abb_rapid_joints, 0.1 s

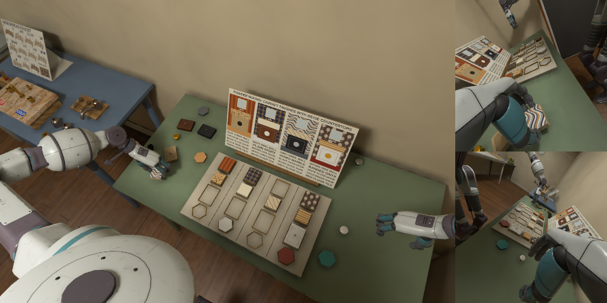R joints 94 80 -86 100 122 -70 -74, 567 -440 203, -1 -1 -100, 7 100 -1, 70, tips 22 12 153, 34 103 155, 9 103 154. L joints 52 91 -66 105 125 -46 -83, 458 503 55, 0 1 -100, -30 95 1, 50, tips 21 -23 153, 34 -93 154, 9 -94 154. Torso joints 520. Base. Camera 160 -197 1143, 41 35 -84, 49 -86 -13
T_ROB_R: MoveAbsJ [94.2,79.7,-85.5,100.2,121.6,-69.5,-74.2], vmax, fine, tool0;
T_ROB_R: g_MoveTo 70.4;
T_ROB_R: Set_thumb [21.6,12.4,152.9];
T_ROB_R: Set_index [33.8,103.3,154.8];
T_ROB_R: Set_middle [9.3,103.2,154.2];
T_ROB_L: MoveAbsJ [52.5,91.1,-66.0,105.1,125.1,-46.4,-82.8], vmax, fine, tool0;
T_ROB_L: g_MoveTo 49.7;
T_ROB_L: Set_thumb [21.3,-23.4,153.1];
T_ROB_L: Set_index [33.6,-93.4,154.4];
T_ROB_L: Set_middle [8.9,-93.6,154.2];
Set_torso [520.2];
Set_base [0.0,0.0,0.0];

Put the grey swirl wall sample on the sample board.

T_ROB_R: MoveAbsJ [94.1,79.6,-85.6,100.1,121.6,-69.6,-74.2], vmax, fine, tool0;
T_ROB_R: g_MoveTo 70.9;
T_ROB_R: Set_thumb [21.7,12.4,152.9];
T_ROB_R: Set_index [33.7,104.0,154.7];
T_ROB_R: Set_middle [9.3,103.0,154.1];
T_ROB_L: MoveAbsJ [53.7,89.6,-63.7,108.4,120.5,-47.9,-75.9], vmax, fine, tool0;
T_ROB_L: g_MoveTo 35.2;
T_ROB_L: Set_thumb [23.7,-57.2,144.1];
T_ROB_L: Set_index [31.8,-75.0,150.6];
T_ROB_L: Set_middle [8.2,-76.2,149.3];
Set_base [-0.2,-0.1,0.0];
